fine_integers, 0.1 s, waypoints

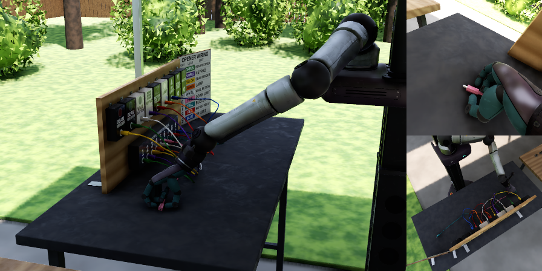R 558 403 -4, -5 34 -94, 99 15 0, 11, tips 18 29 106, 18 66 107, 6 43 74, -10 40 66, -21 39 59. Base. Camera 82 1642 645, 26 -92 -31, -96 -27 0
55776,40253,-446,-18628,-21649,-3262,1063,1771,2893,10580,1773,6588,10730,606,4323,7449,-983,4014,6625,-2106,3925,5931,0,0,0

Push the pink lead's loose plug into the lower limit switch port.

55804,40255,-602,-18628,-21648,-3244,432,1769,3296,10677,1773,6090,10830,575,4345,7389,-1001,3981,6603,-2074,3927,5946,39,8,1
